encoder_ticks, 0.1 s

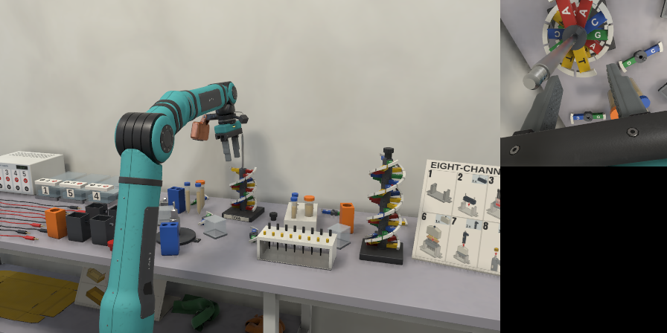R joints -19 12 77 -8 91 -77, 752 203 221, 4 -14 -99, -99 -11 -2, 49. Base. Camera -494 -777 590, 78 57 -25, 58 -81 -1
1833,2187,2921,1955,3086,1167,49,0,0,2048

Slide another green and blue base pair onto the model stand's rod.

1812,2170,2910,1970,3080,1372,75,0,0,2048
